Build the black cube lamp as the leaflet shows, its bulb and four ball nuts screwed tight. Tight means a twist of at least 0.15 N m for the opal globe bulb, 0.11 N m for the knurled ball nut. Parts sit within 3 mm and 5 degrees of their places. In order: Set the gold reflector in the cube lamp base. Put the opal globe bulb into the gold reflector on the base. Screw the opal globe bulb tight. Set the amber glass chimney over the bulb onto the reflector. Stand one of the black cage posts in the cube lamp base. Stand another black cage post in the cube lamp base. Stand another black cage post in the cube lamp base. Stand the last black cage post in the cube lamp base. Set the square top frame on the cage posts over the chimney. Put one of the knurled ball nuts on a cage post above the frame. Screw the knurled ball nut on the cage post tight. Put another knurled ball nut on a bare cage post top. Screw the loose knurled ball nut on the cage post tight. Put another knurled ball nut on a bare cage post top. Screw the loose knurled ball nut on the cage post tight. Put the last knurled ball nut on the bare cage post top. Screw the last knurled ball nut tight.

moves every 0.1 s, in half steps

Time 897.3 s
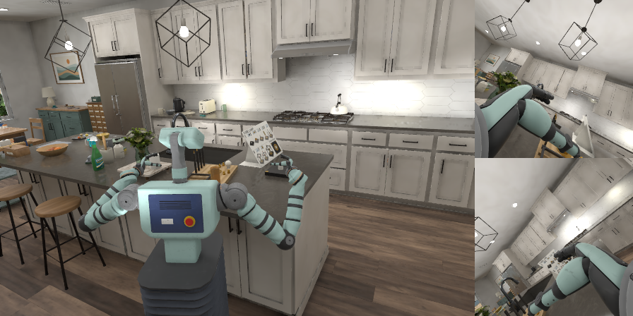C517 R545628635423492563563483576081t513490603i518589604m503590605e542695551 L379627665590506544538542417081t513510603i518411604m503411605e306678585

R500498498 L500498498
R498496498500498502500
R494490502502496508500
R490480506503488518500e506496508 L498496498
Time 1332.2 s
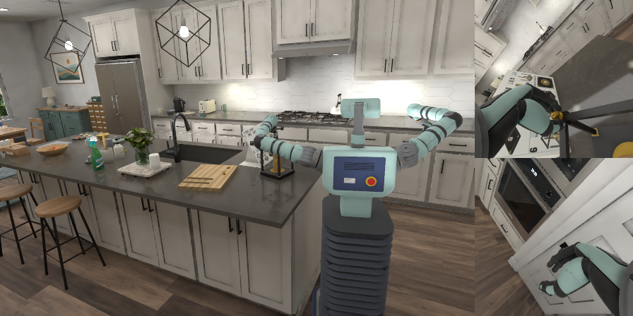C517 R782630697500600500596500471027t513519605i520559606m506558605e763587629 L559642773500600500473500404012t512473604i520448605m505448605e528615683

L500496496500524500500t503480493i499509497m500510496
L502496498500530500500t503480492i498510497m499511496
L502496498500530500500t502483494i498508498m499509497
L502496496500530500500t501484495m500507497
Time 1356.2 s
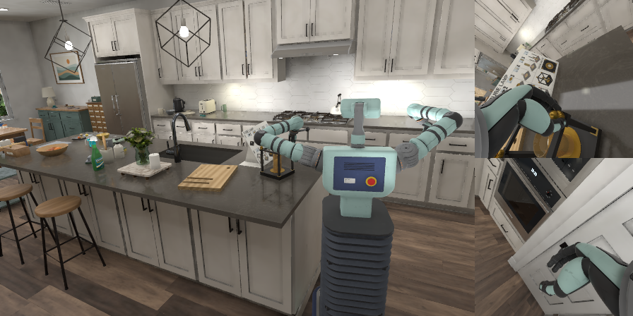C517 R782630697500600500596500471027t513519605i520559606m506558605e763587629 L584642746499600499513499401012t514472604i519448605m505447605e527609680

L500496498500600498500
L498496500502600498500
L498496500500598498500
L498496500500598498500
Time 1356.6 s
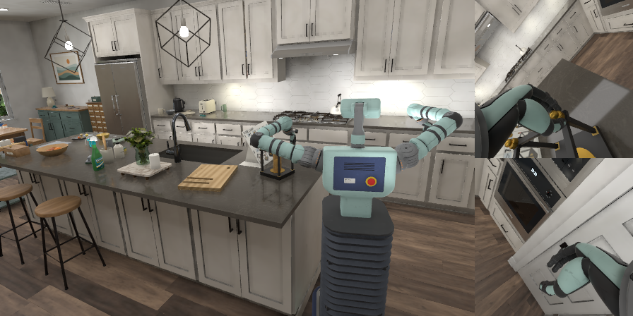C517 R782630697500600500596500471027t513519605i520559606m506558605e763587629 L584642746499600499442499418012t514472604i519448605m505447605e523610674

L500496500500598498500
L500496500500600498500e528546555
L500496500500594498500t498493498i500503499m500504498
L500496498500564498500t499498500i500501500m500501500
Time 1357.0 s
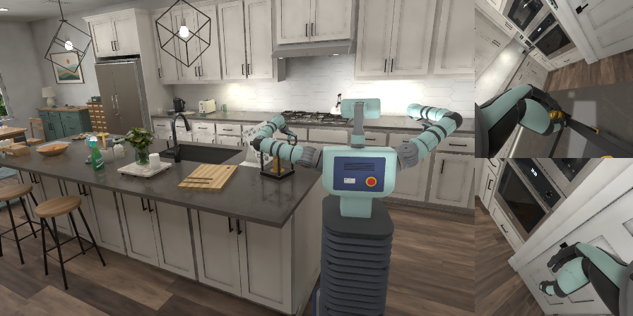C517 R782630697500600500596500471027t513519605i520559606m506558605e763587629 L584642747500600500403500477012t515473604i519448605m505447605e527618683

L500496498500530500500t500501500i500499500m500499500
L500496496500502500500t500501500m500499500
L500496496500478500500t500502500i500498500m500498500
L500496498500444500500t500502500i500497500m500498500
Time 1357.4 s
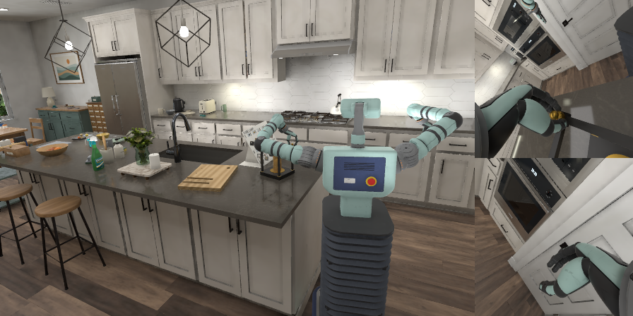C517 R782630697500600500596500471027t513519605i520559606m506558605e764587629 L584642747500600500402500482016t515475604i519446605m505446605e528618683

L498496498500416500500t500503500m500497500
L500496496500404500500t499503500
L500496494500402500500i500499500m500498500
L502498496500402500500t499502500i500499500
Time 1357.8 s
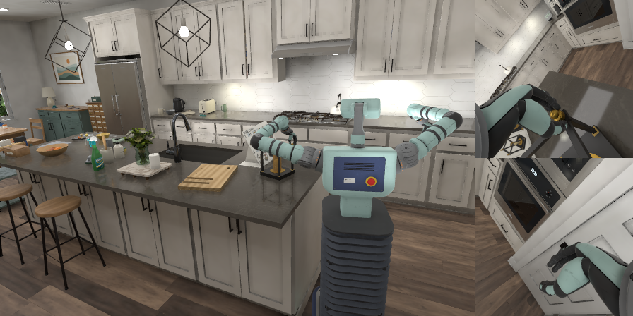C517 R782630697500600500596500471027t513519605i520559606m506558605e763587629 L584642746499600499435499424022t514478604i519444605m505443605e523611674

L502498498502402500500
L502496500502402500500t499501500i500499500
L500496498502402500500t499501500
L500496498502402500500
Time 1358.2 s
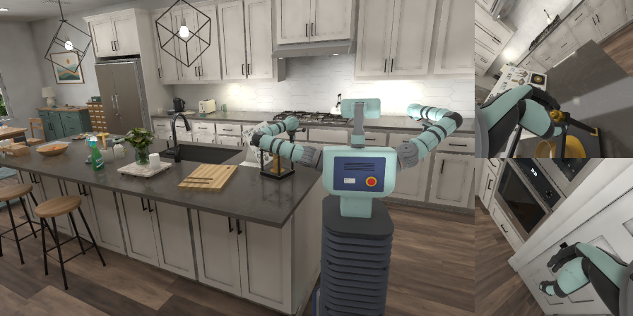C517 R782630697500600500596500471027t513519605i520559606m506558605e763587629 L584642747500600499503499400024t513479604i519443605m505442605e526610678

L500496498500402502500t499498500i501501500m500503500
L502496498500402502500t500496500i501503500m500505500
L502496498500408502500t500496500m500505500
L500496498500438504500t500496500i500504500
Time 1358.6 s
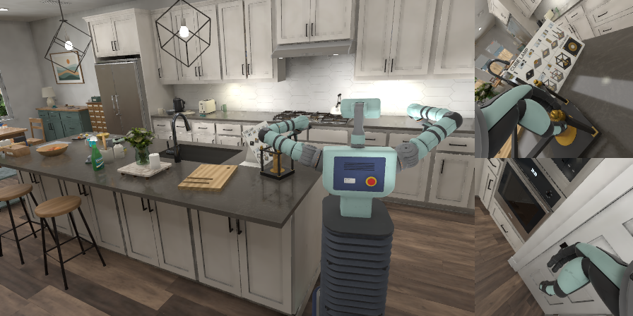C517 R782630697500600500596500471027t513519605i520559606m506558605e763587629 L584642747502600500569499428018t513476604i520445605m505446605e537606690

L500496498500470504500t500501500i499500500
L498496496500498502500t500497499i499500500m500502499e506492502
L498496496500524500500t501495499i499501500m500503499
L498498496500556500500t500496499i500501500
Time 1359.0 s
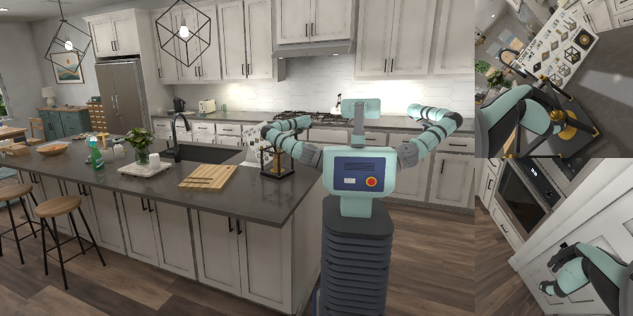C517 R782630697500600500596500471027t513519605i520559606m506558605e764588629 L585642747500600500572500431015t513474604i519446605m505447605e538604690

L498498498500584500500m500504499
L498498498500596500500t500496499i500502499
L498498498500598500500t500495499i500503499
L500496498500600498500t500493498i500504499m500503498
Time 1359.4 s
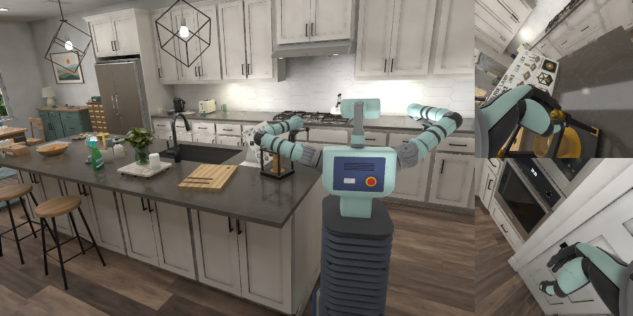C517 R782630697500600500596500471027t513519605i520559606m506558605e763588629 L584642747499600499513499401013t513473604i520446605m505449605e527609680

L500496498500600498500t500492498m500504498
L500496498500598498500t500491497i499505499
L500496498500598498500
L500496498500598498500t500491497i499506498m499505498
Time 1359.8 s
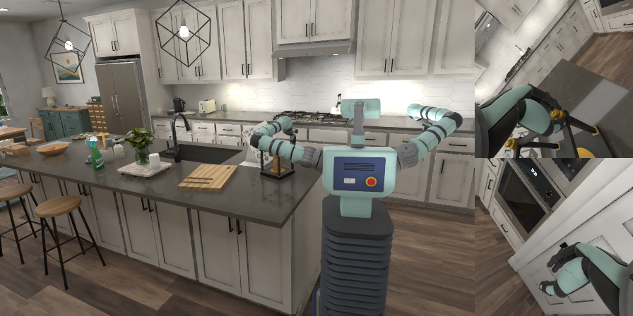C517 R782630697500600500596500471027t513519605i520559606m506558605e763588629 L584642747499600500442499419012t514473604i520446605m506449605e523610674

L500496498500598498500
L500496498500598498500
L500496498500592498500t500493498i499504499m500503499
L500496498500564500500t500498500i500501500m500501500
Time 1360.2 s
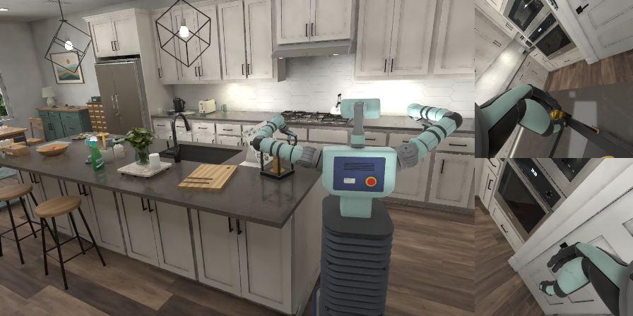C517 R782630697500600500596500471027t513519605i520559606m506558605e763588629 L584642747500600500403501477012t514473604i520447605m505450605e527617682

L502496498500534500500t500501500i500499500m500499500
Lt500501500i500499500m500498500
Lt500501500i500498500m500497500
Lt500502500i500497500m500497500
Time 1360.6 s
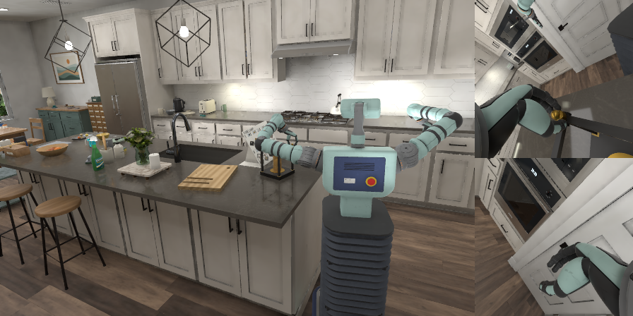C517 R782630697500600500596500471027t513519605i520559606m506558605e764587629 L584642747501600500400501492016t514475604i520445605m505448605e529619685

Li500498500
hold
Lt499501500m500497500
L500496496500490502500t499502500m500497500
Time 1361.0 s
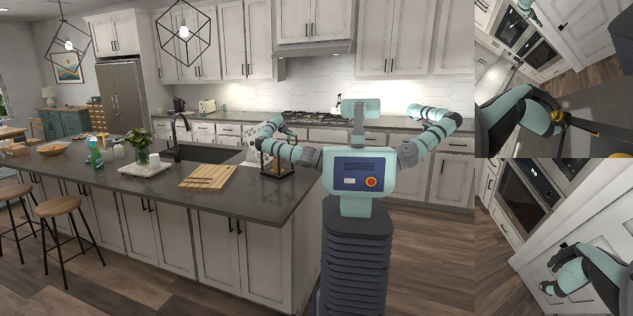C517 R782630697500600500596500471027t513519605i520559606m506558605e763588629 L584642747501600500400501492020t514477604i520443605m505445605e530619685

L500496496500474502500i500499500m501497500
L498498496500444500500
L498498496500416500500t500501500
L500496496500404500500t500501500
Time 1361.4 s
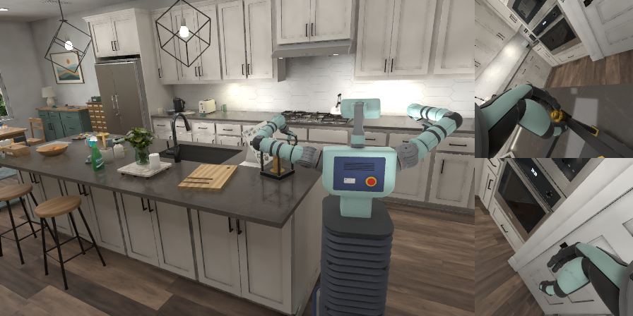C517 R782630697500600500596500471027t513519605i520559606m506558605e763588629 L584642747499600499412499453023t513478604i520442605m506442605e525615678

L500494496502402498500
L500496498502402498500
L502498498500402500500
L502496498500402500500
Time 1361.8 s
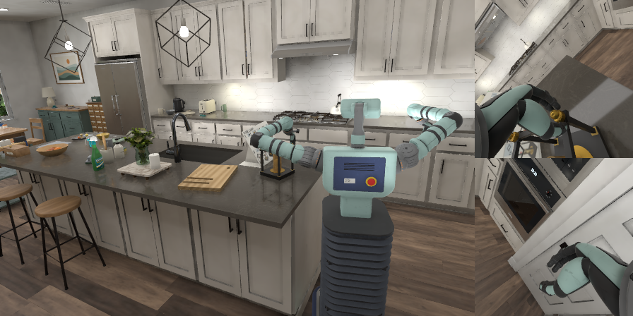C517 R782630697500600500596500471027t513519605i520559606m506558605e763588629 L584642746500600499466499406024t513479604i520442605m506442605e523609674

L500496498502402500500
L500496498502402502500
L500496498502402502500t500498500i500501500m500502500
L502496498500402502500t500496500i500504500m500504500
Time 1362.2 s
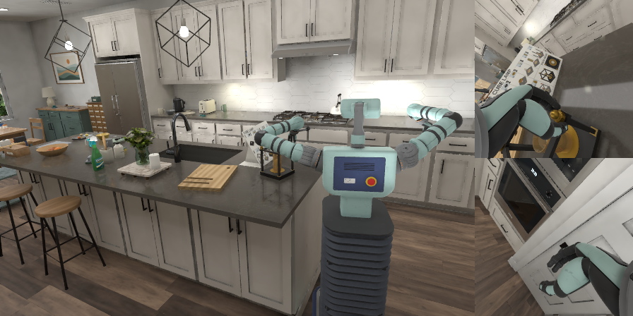C517 R782630697500600500596499471027t513519605i520559606m506558605e763588629 L584642746501600499539499408024t513479604i520442605m506443605e530609684

L502494498500408504500m500504500
L500494500502438504500t500497500i500504500m500504500
L500494498502470504500t500501500i500499500m499500500
L498496496500498502500t500497499i500501500m499502499
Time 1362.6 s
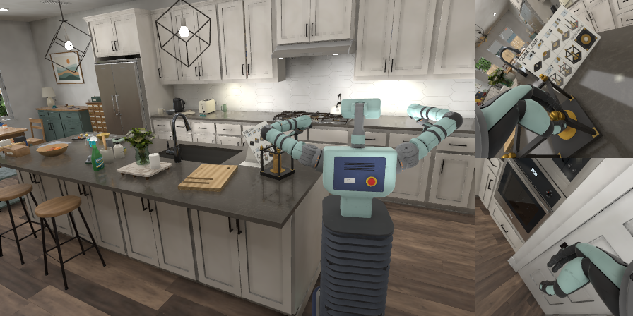C517 R782630697500600500596500471027t513519605i520559606m506558605e763588629 L585642747500600501577500436017t513476604i520446605m506446605e539604691

L498498496498524500500t500495499
L498498496498556500500t500494499i499502500m500503499
L498498498500584500500t500498500m500502500
L498498498500596500500t500498499m500502499
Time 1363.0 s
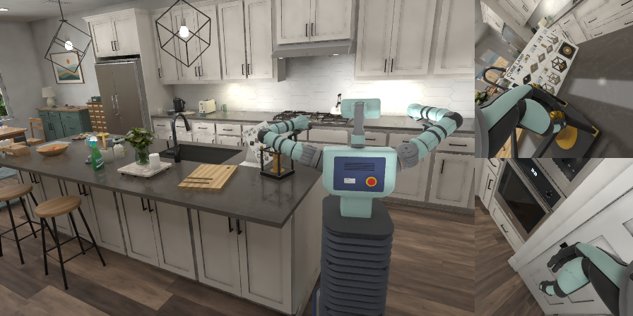C517 R782630697500600500596500471027t513519605i520559606m506558605e764588629 L585642747500600499548500412014t514473604i519447605m505446605e532609686

L496496498500598498500t499497499i500501499m500503499
L498496498500600498500t499495499i500502499e458500444
L498496498502600498500t498494498m500503499
L498496500502600498500t498493498m500504499
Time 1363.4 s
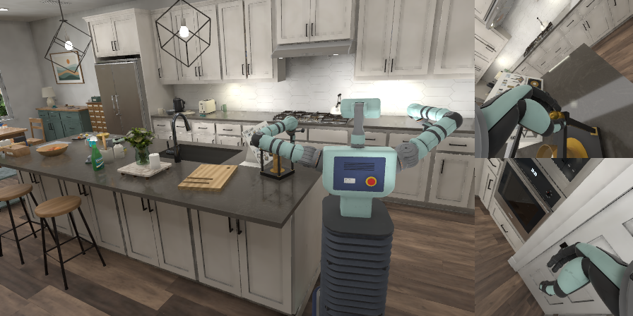C517 R782630697500600500596500471027t513519605i520559606m506558605e763587629 L584642746499600499475499403013t514473604i519447605m505447605e524609675

L498498500500598498500i500503499m500504498
L498496500500598498500t499492498i500504499m500506498
L498496502500600498500
L500496502500600498500
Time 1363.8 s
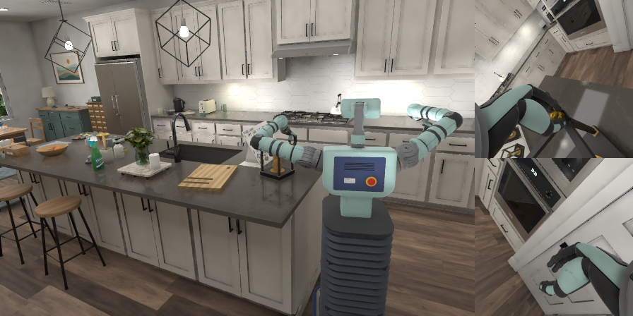C517 R782630697500600500596500471027t513519605i520559606m506558605e763587629 L584642746499600500416499445012t514473604i520448604m505447605e524614677

L500496500500594498500t498493498i500502500m500504499
L500496498500564500500t499498500i500501500m500501500
L500496498500530500500t500501500i500500499m500499500
L500496496500502500500t500502500i500499500
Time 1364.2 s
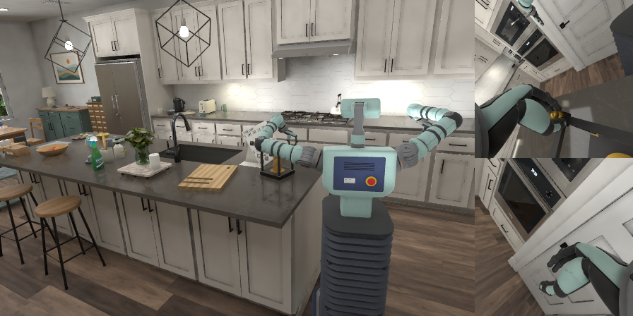C517 R782630697500600500596500471027t513519605i520559606m506558605e763587629 L584642747500600500400500490014t515473604i520447605m505446605e529619685

L500498496500478500500t499502500i500498500m500498500
L500498498500444500500t499502499i500497500m500497499
L498496498500416500500t499502500i500498500
L500496496500404500500t499502500m500498500
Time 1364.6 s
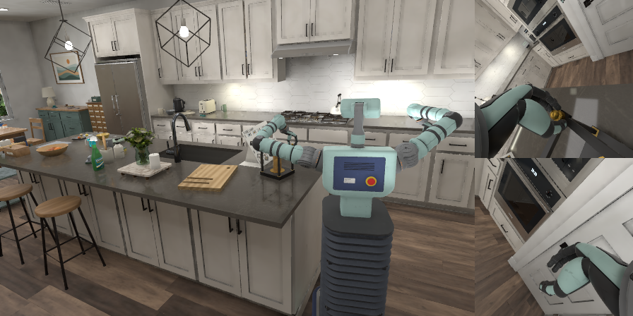C517 R782630697500600500596500471027t513519605i520559606m506558605e763587629 L584642747499600500411499454019t514476604i520445605m505444604e525615678

L500496496500402500500t499503501i500498501
L502496496502402500500
L502496498502402500500m500499500
L500498498502402500500t499501500i500499500
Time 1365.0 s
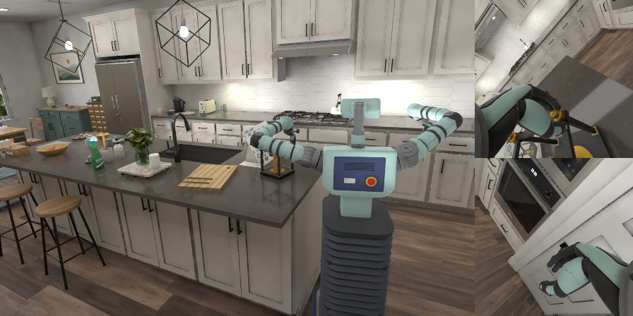C517 R782630697500600500596500471027t513519605i520559606m506558605e763587629 L584642746500600499466499406023t513479605i520443605m505443605e523610674

L500498498502402500500
L502496498502402500500
L502496498500402500500t500497500i500503500m500502500
L500496498500402502500t500495500i500505500m500504500
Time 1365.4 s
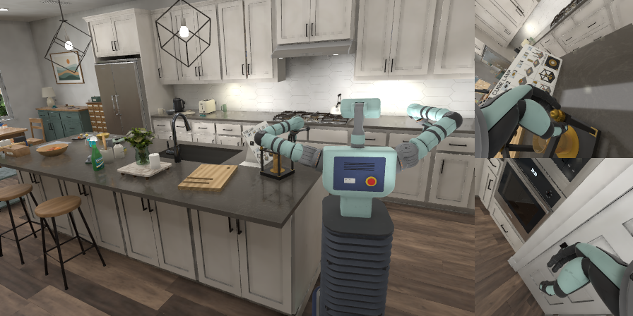C517 R782630697500600500596499471027t513519605i520559606m506558605e763587629 L584642747502600499538499408023t513478604i520443605m505442605e530609684

L500496498500408504500t500495500i500505500
L502494498500436504500i500504500m500504500
L500494498500470504500t500498499i499502499m501500500e527474515
L498496498500500502500t501493498i499503499m500501499
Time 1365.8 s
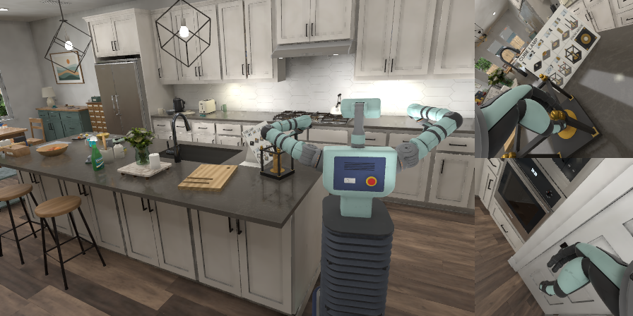C517 R782630697500600500596500471027t513519605i520559606m506558605e763587629 L585642747500600500577500436015t512475605i520447606m505446605e539603691

L498496496500522500500t501489496i499505498m500503498
L498498496500554500500
L498498498500584500500t501490497i499507498m500504499
L496496498500596500500
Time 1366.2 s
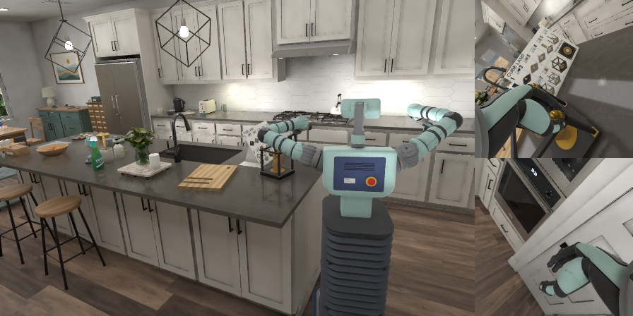C517 R782630697500600500596500471027t513519605i520559606m506558605e764587629 L585642747500600500548500412013t513472603i520447605m505447604e532607686

L496496498500600500500
L498496498500600498500
L500496498500600498500
L500496498500600498500
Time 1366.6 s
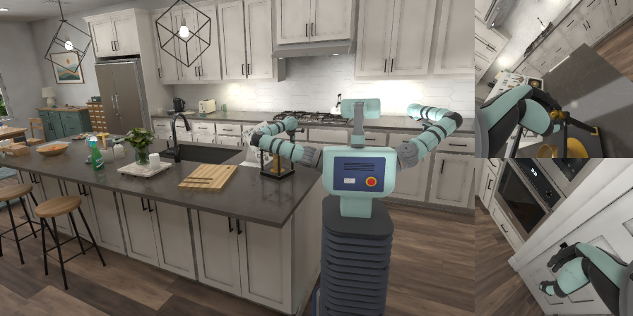C517 R782630697500600500596500471027t513519605i520559606m506558605e763588629 L584642746499600499475499403013t513473604i520447605m505447604e524609675

L498496498500598498500
L498496500500598498500
L500496500500600498500
L500496500500600498500
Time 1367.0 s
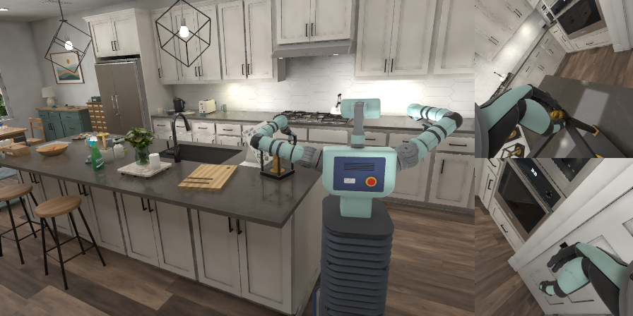C517 R782630697500600500596500471027t513519605i520559606m506558605e763588629 L584642747499600500416499445013t513473604i520447605m505448604e524613677

L502496498500594498500t500493498i499505499m500502499
L502496498500564498500t500498500i500502500m500501500
L502496498500532500500t500501500i500499500m500499500
L502496496500514500500t500501500i500499500m500498500
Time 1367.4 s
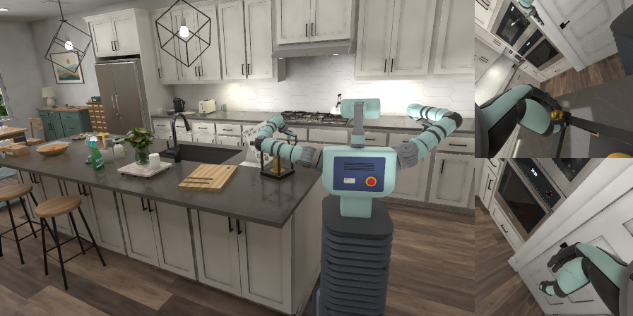C517 R782630697500600500596500471027t513519605i520559606m506558605e763587629 L584642747500600500400500491014t513474604i520446606m505447604e529618685

Lt500501500i500498500m500497500
Lt500502500i500497500m500497500
hold
hold
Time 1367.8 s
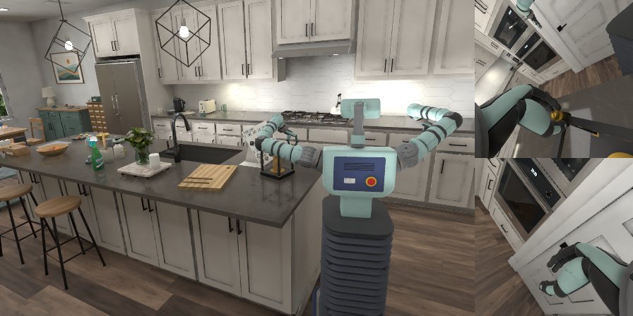C517 R782630697500600500596500471027t513519605i520559606m506558605e763587629 L584642747500600500400500493020t513476604i520444606m505444604e530618685

L500498496500488500500t500502500i500499500
L500498496500472500500t500502500i500499500m500499501
L498496496500444500500t500502500m500498501
L498496496500416500500
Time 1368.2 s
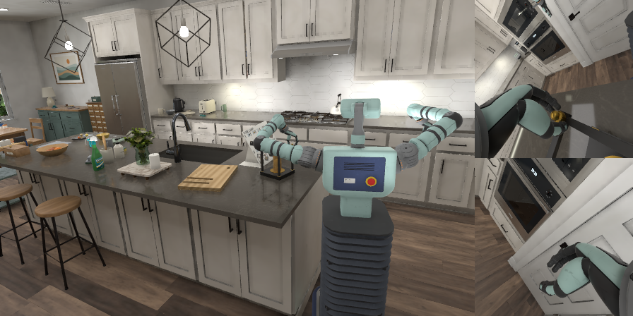C517 R782630697500600500596500471027t513519605i520559606m506558605e763587629 L584642747500600500405500470023t513478604i520442606m505443605e526616681

L500496496500404500500
L500496496500404500500t500501500
L502496498502402500500
L502496498502402500500
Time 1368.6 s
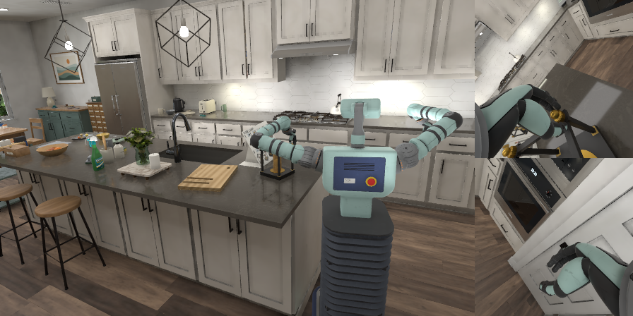C517 R782630697500600500596500471027t513519605i520559606m506558605e763587629 L584642746499600499449499414024t513479604i520442606m505442605e523610674

L500496498502402500500
L500496498502402500500
L500496498502402500500
L500496498500402502500t500498500i500504500m500503500
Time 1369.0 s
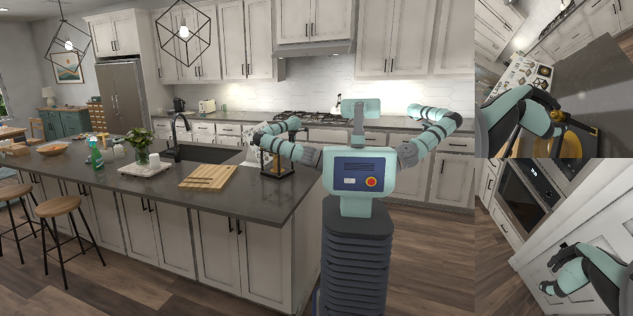C517 R782630697500600500596500471027t513519605i520559606m506558605e763588629 L584642746501600500520499402024t513479604i520442606m505442605e528609680

L502496498500402502500t500496500i500506500m500505500
L502496500500408502500m500505500
L500494500500438504500t500496500m500504500
L500494498500470504500t500501500m500501500
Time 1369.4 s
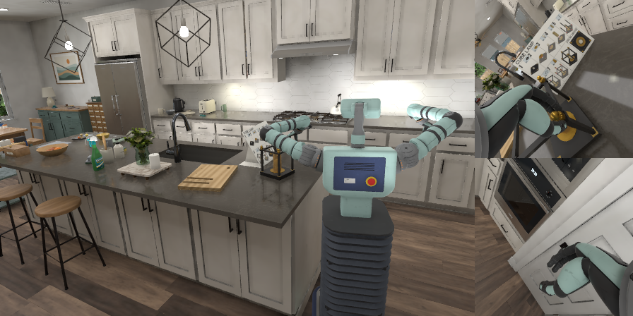C517 R782630697500600500596500471027t513519605i520559606m506558605e763587629 L585642747501600500574499433016t513476604i520447606m505447606e538604691

L498496496500498502500t500497499i499503499m500502499
L498498496500524500500t501495499i499504499
L498498496500556500500t500496499i500503499
L498498496500584500500t500496499i500503499m500502499
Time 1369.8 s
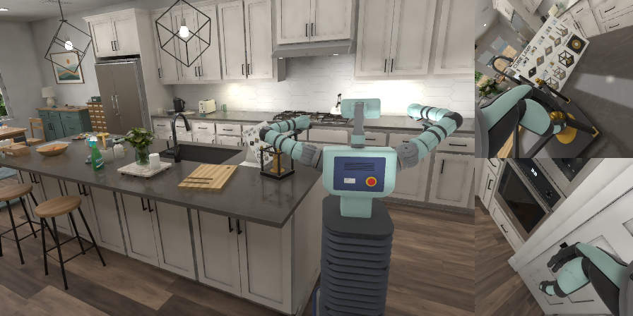C517 R782630697500600500596500471027t513519605i520559606m506558605e764587629 L585642747500600500561499421014t513474604i520449605m505447605e535607689

L498498496500596500500t500496499m500503499
L498496498500598500500t500494499i499503499
L498496498500600500500t499493498i499504498m500504498
L498498498500600498500t499492497
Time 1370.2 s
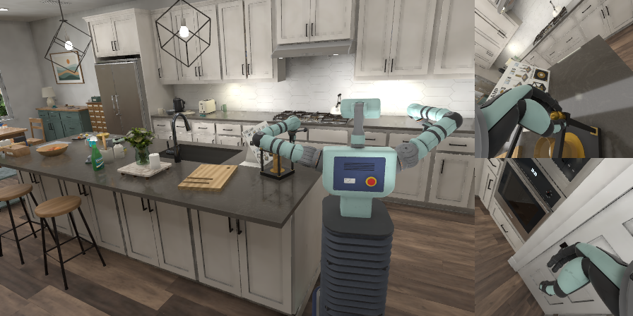C517 R782630697500600500596500471027t513519605i520559606m506558605e763587629 L584642746499600499493499400013t514474604i520449605m505447605e525610677

L498498498500600498500t499492497i499505498m500504498e481500471
L498496500502598498500
L498496500500598496500i499504499
L498496500500598498500
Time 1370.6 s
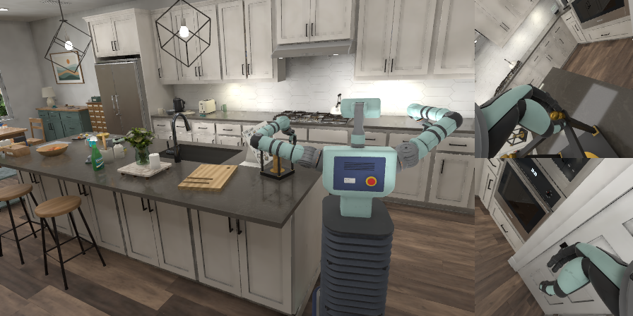C517 R782630697500600500596500471027t513519605i520559606m506558605e763587629 L584642746499600500427499431013t514474603i520449605m505448604e523612675

L500496500500598498500
L500496500500594498500t499494499i500504499m500503499
L500496498500566498500t499498500i500501500m500501500
L500496498500532500500t500501500i500499500m500499500
